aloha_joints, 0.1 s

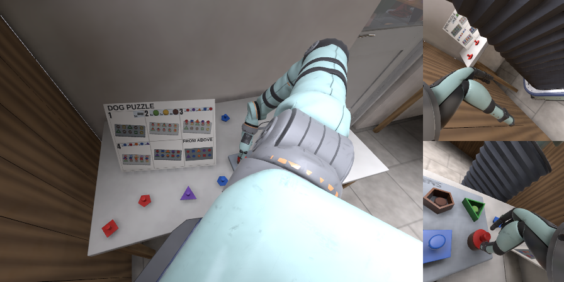R joints 15 94 -77 91 -45 56 21, 157 -481 836, 0 0 -100, -14 99 0, 21, tips 13 15 104, 13 61 105, 6 36 57. L joints -56 59 -10 121 92 -26 -68, 67 329 815, 0 0 -100, -62 79 0, 81, tips 13 10 103, 18 -89 104, 3 -90 105. Torso joints 354. Base. Head -55 52. Camera 48 -62 1477, 33 -50 -80, -82 -57 2
[-0.969, 1.030, -0.176, 2.106, 1.610, -0.460, -1.180, 1.00, 0.013, 0.010, 0.103, 0.018, -0.089, 0.104, 0.003, -0.090, 0.105, 0.265, 1.632, -1.343, 1.588, -0.786, 0.969, 0.361, 0.26, 0.013, 0.015, 0.104, 0.013, 0.061, 0.105, 0.006, 0.036, 0.057, 0.354, 0.000, 0.000, 0.000, -0.958, 0.908]

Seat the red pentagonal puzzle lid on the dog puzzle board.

[-0.968, 1.030, -0.176, 2.105, 1.612, -0.461, -1.181, 1.00, 0.013, 0.010, 0.103, 0.018, -0.089, 0.104, 0.003, -0.090, 0.105, 0.282, 1.702, -1.333, 1.680, -0.793, 0.960, 0.411, 0.29, 0.013, 0.014, 0.104, 0.013, 0.064, 0.105, 0.005, 0.036, 0.062, 0.354, 0.000, 0.000, 0.000, -0.958, 0.908]
